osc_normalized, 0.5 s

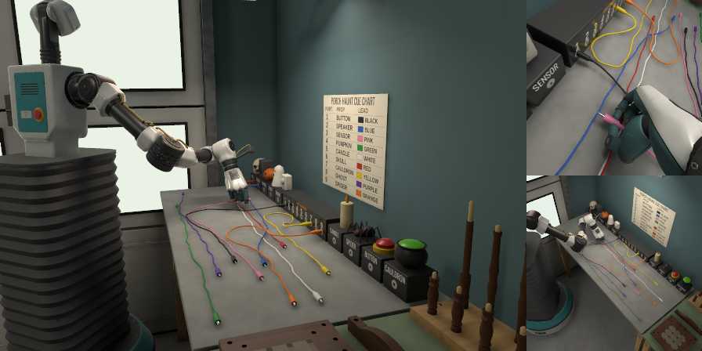R 319 -587 21, 33 -5 -94, -76 -61 -23, 1, tips 17 35 106, 19 56 107, 7 45 62, -10 43 56, -22 42 51. Base. Camera -1052 -1220 419, 91 37 -19, 37 -93 -2

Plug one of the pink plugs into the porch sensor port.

[0.137, -0.267, -0.047, 0.078, -0.099, -0.002, 1.00, 0.006, 0.004, -0.002, 0.003, -0.003, -0.002, 0.000, 0.000, 0.000, 0.000, 0.000, 0.000, 0.000, 0.000, 0.000, 0.000, 0.000, 0.000]
